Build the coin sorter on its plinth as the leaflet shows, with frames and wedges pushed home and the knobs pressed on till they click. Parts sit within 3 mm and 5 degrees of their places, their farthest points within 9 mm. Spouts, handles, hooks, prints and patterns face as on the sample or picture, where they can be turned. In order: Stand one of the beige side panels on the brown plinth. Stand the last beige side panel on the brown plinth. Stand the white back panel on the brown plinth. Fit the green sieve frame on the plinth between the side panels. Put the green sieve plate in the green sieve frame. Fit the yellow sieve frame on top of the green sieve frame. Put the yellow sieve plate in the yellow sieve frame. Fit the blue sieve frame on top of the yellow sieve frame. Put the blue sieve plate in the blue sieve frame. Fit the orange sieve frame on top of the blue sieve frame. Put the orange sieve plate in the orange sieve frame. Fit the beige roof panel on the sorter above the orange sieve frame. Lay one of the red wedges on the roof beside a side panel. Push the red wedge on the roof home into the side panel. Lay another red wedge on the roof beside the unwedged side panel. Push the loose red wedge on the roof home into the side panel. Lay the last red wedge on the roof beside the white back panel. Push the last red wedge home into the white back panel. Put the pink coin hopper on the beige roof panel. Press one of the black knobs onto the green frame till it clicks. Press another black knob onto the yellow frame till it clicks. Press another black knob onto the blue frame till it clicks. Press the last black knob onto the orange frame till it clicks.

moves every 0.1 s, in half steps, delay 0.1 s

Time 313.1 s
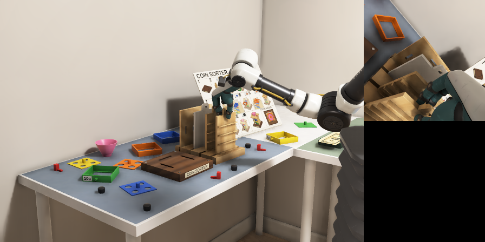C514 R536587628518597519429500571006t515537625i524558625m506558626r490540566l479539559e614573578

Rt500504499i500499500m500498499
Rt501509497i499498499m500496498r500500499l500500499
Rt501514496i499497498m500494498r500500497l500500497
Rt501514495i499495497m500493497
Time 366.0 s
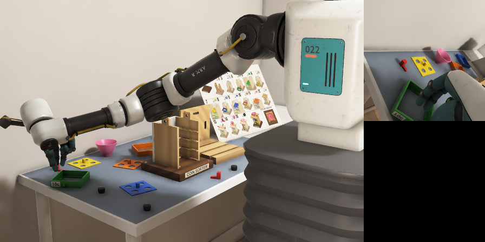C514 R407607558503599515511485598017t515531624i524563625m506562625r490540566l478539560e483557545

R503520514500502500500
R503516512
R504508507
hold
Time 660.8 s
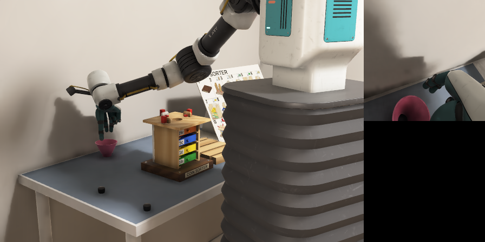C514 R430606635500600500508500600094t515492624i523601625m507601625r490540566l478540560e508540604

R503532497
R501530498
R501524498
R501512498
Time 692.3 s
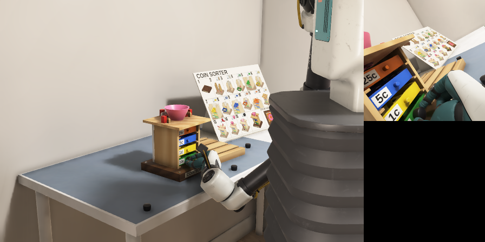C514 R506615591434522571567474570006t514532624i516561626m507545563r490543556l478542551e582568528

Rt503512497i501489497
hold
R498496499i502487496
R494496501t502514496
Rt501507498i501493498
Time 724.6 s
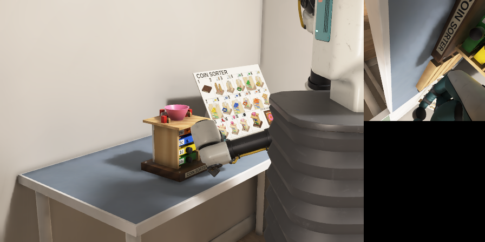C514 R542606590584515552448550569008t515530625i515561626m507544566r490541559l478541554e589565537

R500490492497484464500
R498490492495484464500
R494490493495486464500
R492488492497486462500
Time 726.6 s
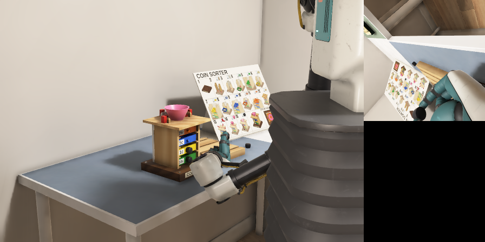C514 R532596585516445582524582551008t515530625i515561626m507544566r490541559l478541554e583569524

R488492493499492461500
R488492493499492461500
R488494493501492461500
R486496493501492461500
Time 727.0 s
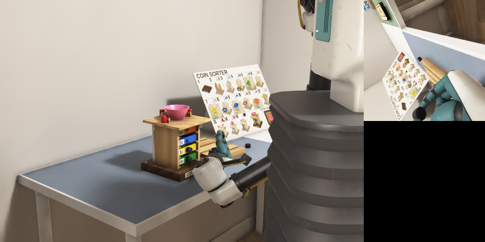C514 R529595584495444583543574553008t515530625i515561626m507544566r490541559l478541554e584569523

R486498493501494461500
R486498493501494461500
R486498493503492460500
R486498493503492460500
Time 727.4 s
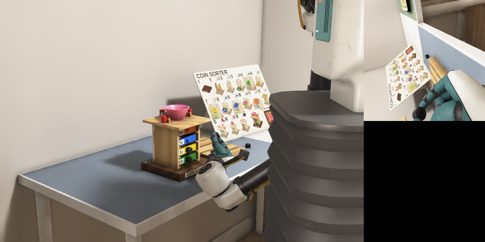C514 R525595582475448582559559555008t515530625i515561626m507544566r490541559l478541554e584569522

R486498493501494461500
R485496495501494461500
R485496495503492460500
R487496497503492460500
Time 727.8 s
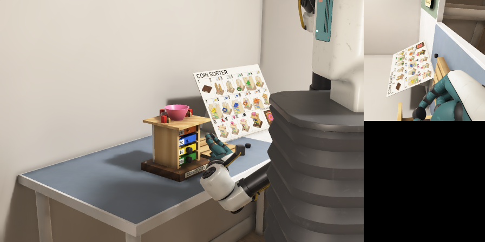C514 R521595582458456579570540559008t515530625i515561626m507544566r490541559l478541554e586569522

R489498496503492460500
R491498498505494462500
R493498498505494462500
R496500499505492462500
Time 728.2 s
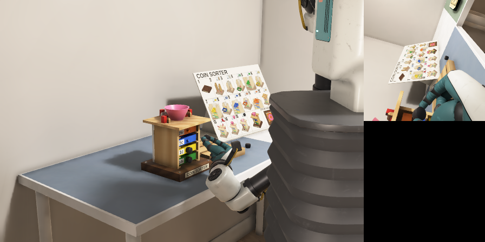C514 R519596581443468576575518564008t515530625i515561626m507544566r490541559l478541554e589569523

R496498499505492462500
R494498501507492461500
R492498500505492462500
R492500500505494462500
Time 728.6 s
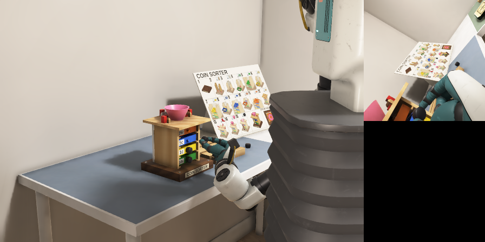C514 R518597581432483572573495568008t515530625i515561626m507544566r490541559l478541554e594568525

R494500499506494466500
R496498499503496479500
hold
hold
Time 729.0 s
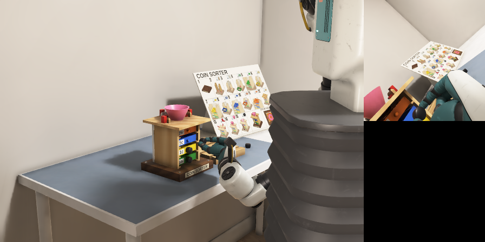C514 R517598581428495569568479570008t515530625i515561626m507544566r490541559l478541554e597567527

hold
R485500508501498494500
R475504516501498487500
R468508522502498489500
R472508521
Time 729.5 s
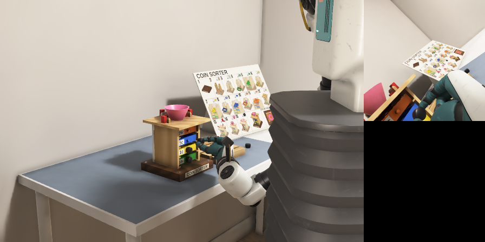C514 R514598583427498568567476571008t515530625i515561626m507544566r490541559l478541554e596567528

R480504513501500498500
R491500504t502509498
hold
hold
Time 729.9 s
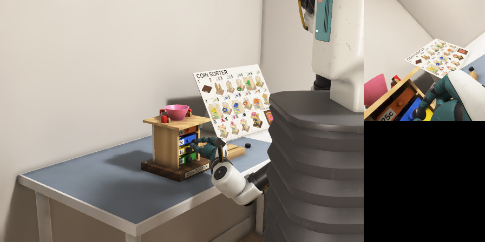C514 R510600586427499568566474570008t515530625i515561626m507544566r490541559l478541554e592567530

hold
hold
R493498506
R487498513
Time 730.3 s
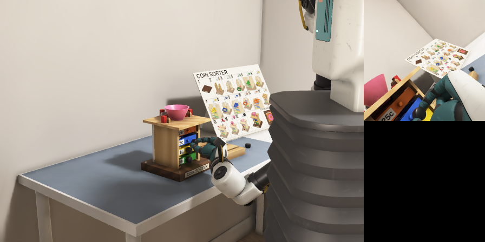C514 R510600586427499568566474571008t516530625i515561626m507544566r490541559l478541554e592567530

R483496514
R484498512
R487498507
R491498504
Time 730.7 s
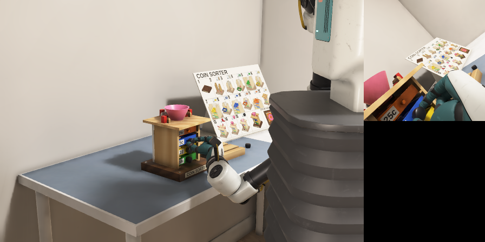C514 R507600589427499568566474570008t516530625i515561626m507544566r490541559l478541554e589567531

hold
R498496500
hold
hold
hold
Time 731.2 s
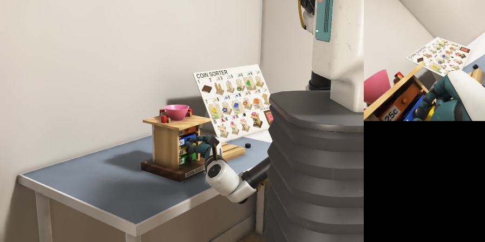C514 R507600590427499568566474570008t516530625i515561626m507544566r490541559l478541554e588567531

R496498501t501515496i503486496
R493498504t502523492i504477492
R491496506t502528489i505472488m500500498r499501498l500500499
R491496506l500501498
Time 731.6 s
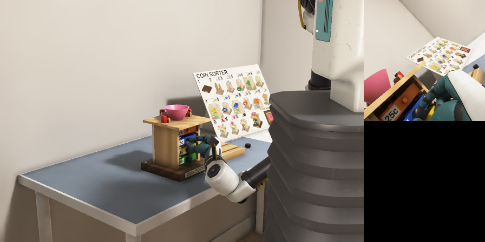C514 R506600591427499568566474570007t516530625i516560626m507544566r490541559l478541554e587567532

R491498506498498499500m500501497
R491498506r500501498
R494498501t503527490l500500499
R500498498
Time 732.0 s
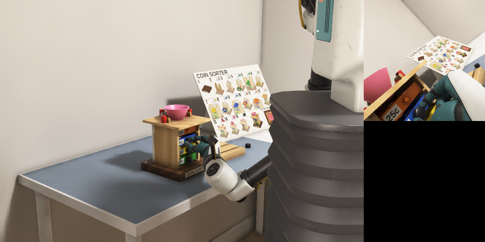C514 R505600591426500568565474571007t515531624i516560626m507545564r490542557l478542552e587567532

R503498495
R504498493
R504498493
hold
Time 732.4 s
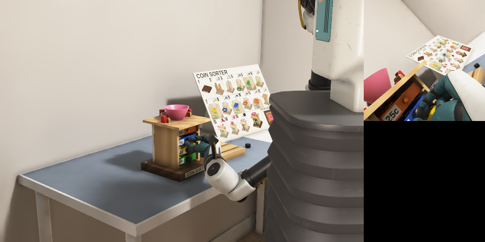C514 R506600591426500567565474571007t515531624i516560626m507545563r490543556l478541551e588567532

hold
hold
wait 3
R501498498
hold
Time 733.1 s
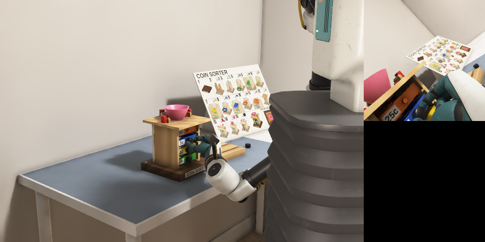C514 R506600591426500567565474571007t515531624i516560626m507545563r490543556l478541551e588567532

hold
hold
R496498501
R495498503t502521493i503479492
Rt501507498i501493498
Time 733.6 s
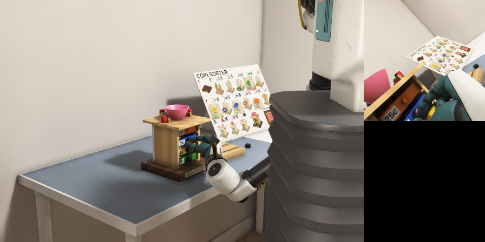C514 R506600591426500568565474571007t515531624i516560626m507545563r490543556l478541551e588567532

Rt500499500i500501500
Rt500497500i500503500
Rt500495500i500505500
Rt500494500i500508499m500498503r500498504l501498502
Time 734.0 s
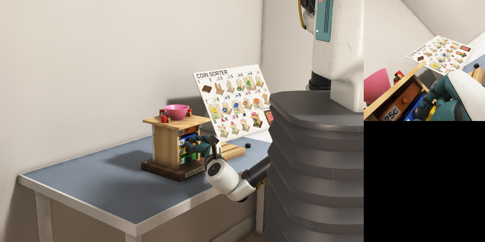C514 R506600591426500568565474571011t515528625i515562626m507545563r490543556l478541551e588567532

Rt500496500i500506499m500499503r500499504l501498505
Rt500501500i500503499m500499507r500498507l501499504
Ri499500500m500500506l500500503
R508496490m500500506r500500503l500500502
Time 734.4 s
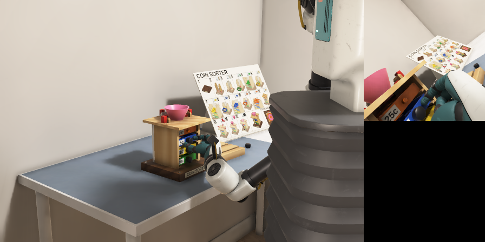C514 R506600591426500568565474571017t515525625i515569625m507544568r490541562l478540555e588567532

R517494484i500499500m500500505r500500502
R527494475m500500502r500500502l500500502
R530492470m500500502r500500502
R528494473r500500502l501500502
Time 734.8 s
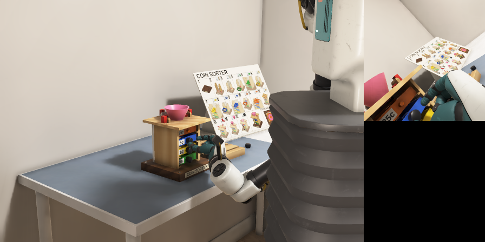C514 R510600588426501568565474571015t515526625i515568625m507543573r490541565l478540557e591567531

R522494478
R512496489
R503496495
hold
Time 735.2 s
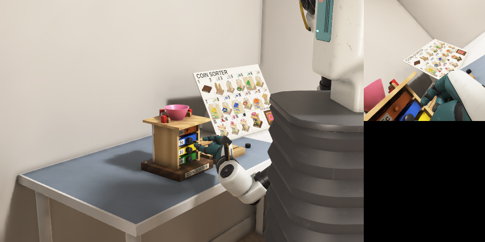C514 R514599584426500568565474571015t515526625i515568625m507543574r490541566l479539559e596566529

hold
hold
R504498499501500506500t500498500i500502500
R511496502501502512500
R518496506501504522500
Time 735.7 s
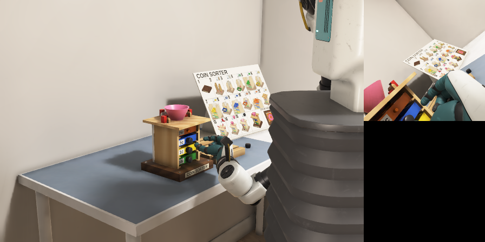C514 R515599585426498568566476571016t515525625i515569625m507543574r490541566l479539559e596566529

R525496510503506530500
R530496513504506534500
R532494513503506538500
R534494512503506538500
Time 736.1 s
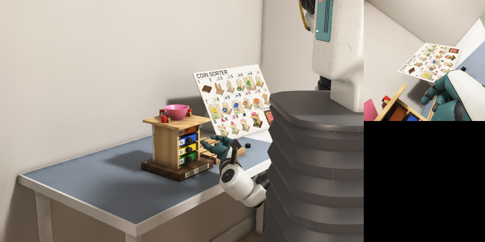C514 R521598587431482570572489568018t515524625i515570625m507544574r490541566l479539559e595566530

R534496512503506538500
R534494514503506538500
R534494514503504540500
R535494516503504538500
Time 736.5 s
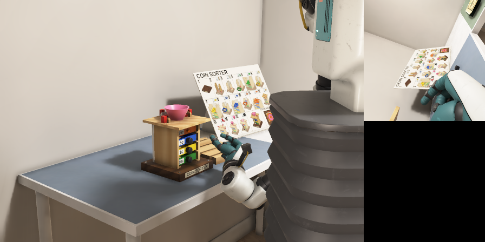C514 R528596590442462572575508565018t515524625i515570625m507544574r490541566l479539559e594566530

R537494518503502540500
R537492518505502540500
R537492518505502538500
R535492518503502538500
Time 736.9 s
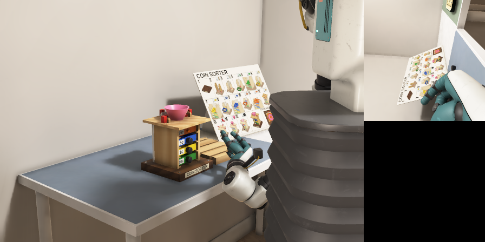C514 R537595594456445571571527565018t515524625i515570625m507544574r490541566l479539559e593566532

R537494518503502538500
R535494518505502540500
R533494517505502540500
R531494517505502540500
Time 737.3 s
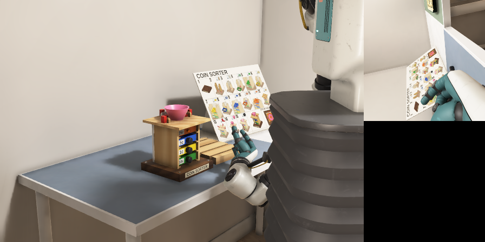C514 R545594598474433570562544565018t515524625i515570625m507544574r490541566l479539559e594565534

R531496517505502538500
R530496515507502537500
R530496515507502539500
R528496516507502539500
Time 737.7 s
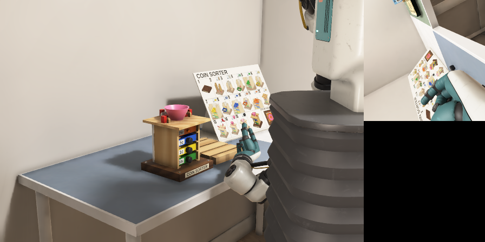C514 R553593602494426567549556567018t515524625i515570625m507544574r490541566l479539559e594565536

R528496516505500538500
R528496516505500538500
R528496516507502539500
R527496516507502539500
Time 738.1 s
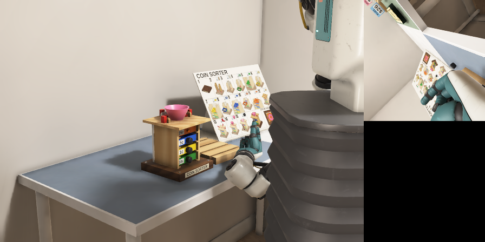C514 R560593606515424564532565569018t515524625i515570625m507544574r490541566l479539559e595563539

R522498515507502539500
R518498514509504537500
R516498515509506537500
R515500513509504537500
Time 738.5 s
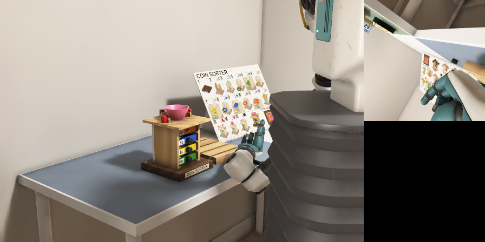C514 R565593609537428558516567573018t515524625i515570625m507544574r490541566l479539559e596562542

R515500513509504539500
R516500515509504539500
R514498515509506537500
R515498513509506537500
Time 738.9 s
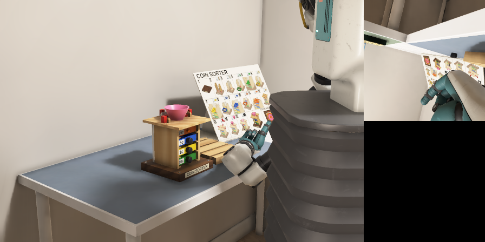C514 R570594612558437553500564577018t515524625i515570625m507544574r490541566l479539559e596560545

R516498515511504538500
R515498513511504536500
R512498514509506537500
R508500515509508537500
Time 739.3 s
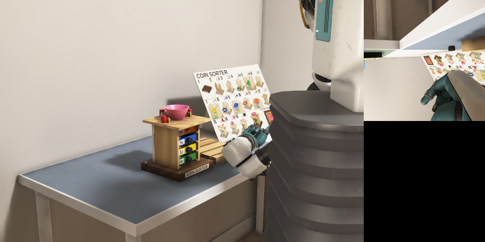C514 R574595615574451546487557581018t515524625i515570625m507544574r490541566l479539559e598558549

R504500516511508536500
R502500516513510536500
R500500516513510536500
R498500517513510536500
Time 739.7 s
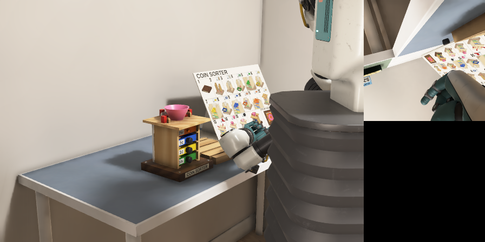C514 R576597618587469538479546586018t515524625i515570625m507544574r490541566l479539559e598555553

R499500515511510536500
R502500516511510536500
R502500516511510536500
R502500516513512536500
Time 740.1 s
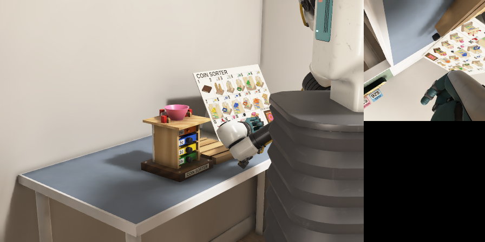C514 R576598622596494529475531592018t515524625i515570625m507544574r490541566l479539559e598551559

R501500514513512536500
R499500515513512536500
R498500517512512534500
R494500520512514534500
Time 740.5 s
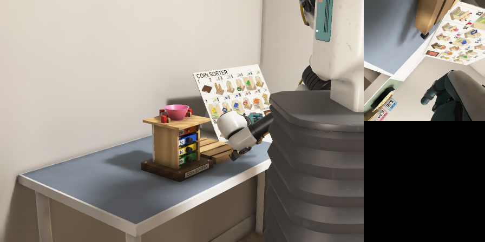C514 R577600625597513522476518596018t515524625i515570625m507544574r490541566l479539559e599547563

R493502520512514534500
R491502523512516534500
R491502523512518534500
R489500521512518534500
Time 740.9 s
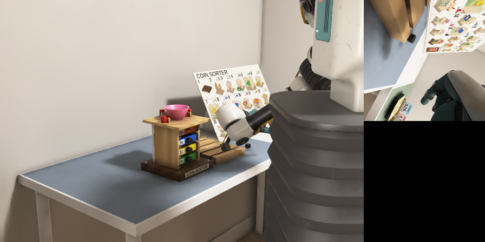C514 R575602630592537512486503599018t515524625i515570625m507544574r490541566l479539559e597541570

R489500521512516534500
R491500521512516532500
R493502520512518532500
R493502520512518534500
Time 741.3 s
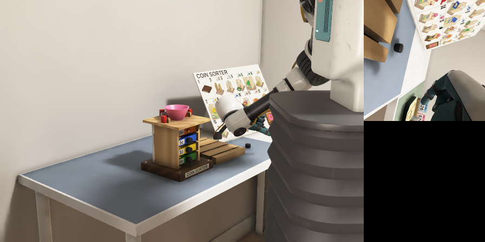C514 R573604634583555506497494600018t515524625i515570625m507544574r490541566l479539559e597537574

R491502523512518534500
R491502523512518532500
R491502523512518532500
R491502523512520532500
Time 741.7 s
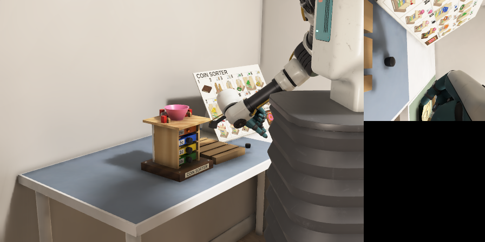C514 R571606638569573501512486598018t515524625i515570625m507544574r490541566l479539559e596531578

R490502525511522530500
R488504526509522531500
R486504526509524531500
R488504528509524531500
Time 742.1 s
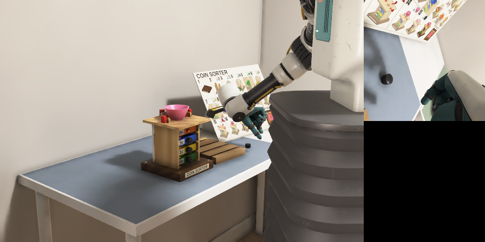C514 R568608644551586498531484594018t515524625i515570625m507544574r490541566l479539559e594527581

R488504528509524529500
R488504526511522528500
R487504524511522530500
R490506525509524531500
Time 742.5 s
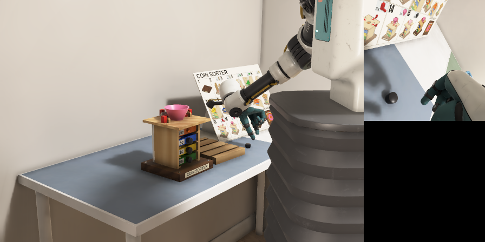C514 R565611650532595497549486586018t515524625i515570625m507544574r490541566l479539559e591526582

R489504523509522529500
R493502514506514517500
hold
hold
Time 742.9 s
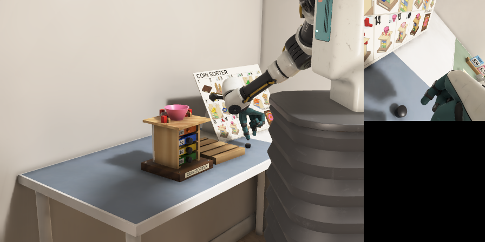C514 R563612655516599499561491578018t515524625i515570625m507544574r490541566l479539559e590526582

R501494496500500500500
hold
hold
R495498505504508509500
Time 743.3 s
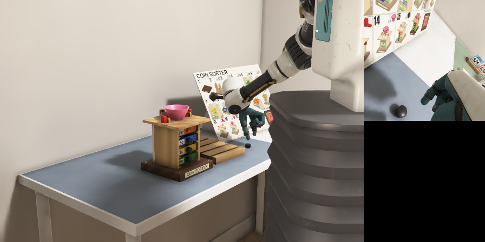C514 R563612655515599499562491578018t515524625i515570625m507544574r490541566l479539559e590526582

R493502514507516519500
R493502514507516519500
R494500510505510513500
R497496503504504507500
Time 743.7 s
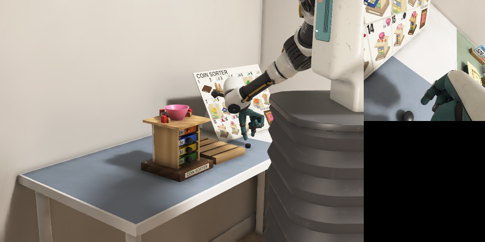C514 R561614658505600502569496572018t515524625i515570625m507544574r490541566l479539559e588527581

R500494498501502504500
R499494496
hold
hold
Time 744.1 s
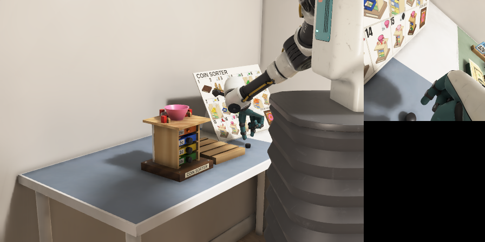C514 R561614658502600502570497571018t515524625i515570625m507544574r490541566l479539559e588527582

R501504496
R499516494
R498524492501500498500
R499526494
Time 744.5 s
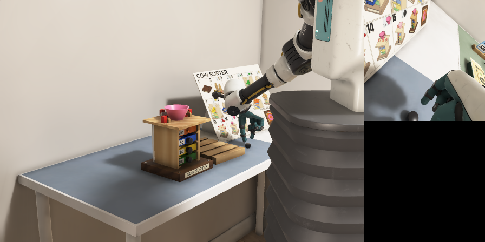C514 R561617658502600502570497571018t515524625i515570625m507544574r490541566l479539559e587530580

R501524494
R499518494
R499508496
hold
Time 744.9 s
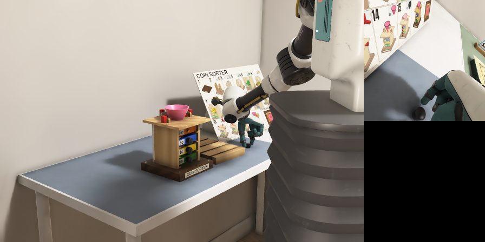C514 R561622658503600502570496571018t515524625i515570625m507544574r490541566l479539559e582537576

hold
Rt500506500i500495500
hold
Rt500506500
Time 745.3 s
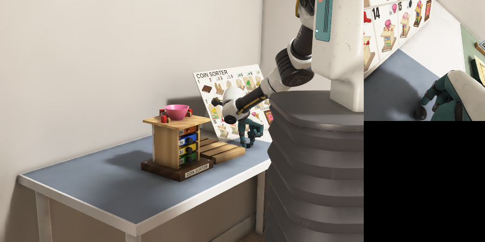C514 R561622658503600503570496571014t515527625i515568625m507544574r490541566l479539559e580538575

Rt500505500i500495500
Rt500505500i500495500
Rt500503500i500497500
Rt500504498i500496498m500500499r500500499
